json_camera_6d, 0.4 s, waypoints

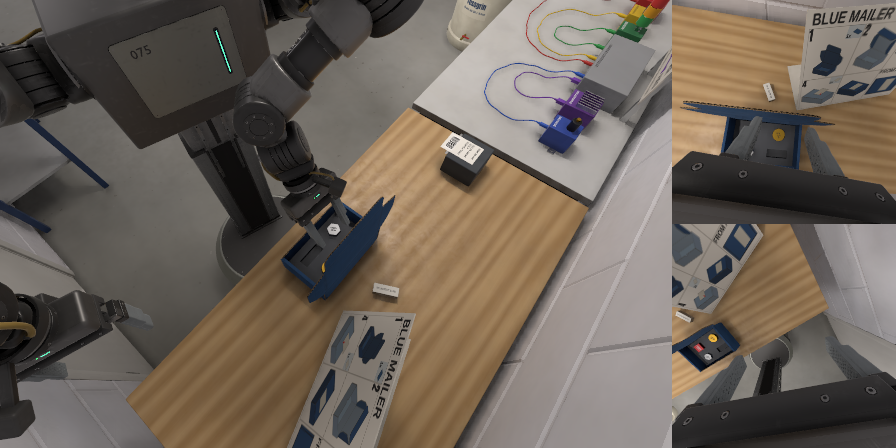R -324 168 461, 2 44 90, -85 48 -22, 110. L -8 12 694, 38 68 63, -71 65 -27, 60. Base. Camera 927, -2 -44 -90
{"right": {"position": [-0.324, 0.168, 0.461], "rotation": [0.529, 0.759, -0.381, -0.849, 0.481, -0.219], "gripper": 0.110}, "left": {"position": [-0.008, 0.012, 0.694], "rotation": [0.594, 0.341, -0.729, -0.708, 0.651, -0.272], "gripper": 0.060}, "base": [0.000, 0.000, 0.000]}

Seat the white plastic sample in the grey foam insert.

{"right": {"position": [-0.322, 0.168, 0.461], "rotation": [0.529, 0.758, -0.381, -0.848, 0.481, -0.221], "gripper": 0.110}, "left": {"position": [0.077, 0.029, 0.653], "rotation": [0.144, 0.719, -0.680, -0.981, 0.194, -0.003], "gripper": 0.095}, "base": [0.000, 0.000, 0.000]}
